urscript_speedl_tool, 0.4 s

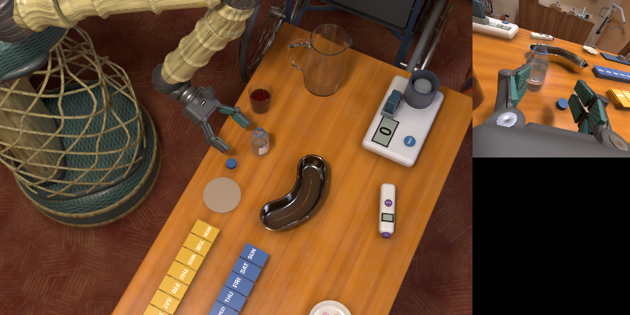R -63 1556 766, 74 38 -56, -60 1 -80, 80. Camera 2389, -3 91 41, 100 4 0

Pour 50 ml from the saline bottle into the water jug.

speedl(in_tool([0.009, -0.062, 0.020, 0.22, 0.09, -0.09]), a=5)
rq_move(73)
